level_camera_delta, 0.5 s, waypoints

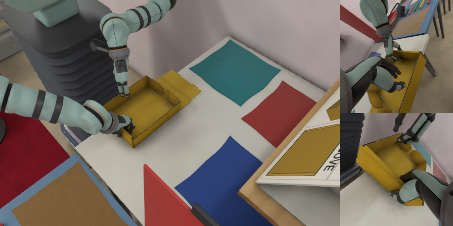R -166 760 457, -11 99 -9, 72 14 68, 4, tips 13 34 102, 18 50 104, 3 51 103. L -165 693 592, -3 100 3, -27 -4 96, 20, tips 13 -23 104, 18 -55 105, 3 -55 105. Base. Camera 780, -1 81 58, 100 1 0

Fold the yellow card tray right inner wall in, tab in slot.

R499501500500500500496t504528484i499479489m501489494 L490499475492534500500t500500500i500501500m501500500
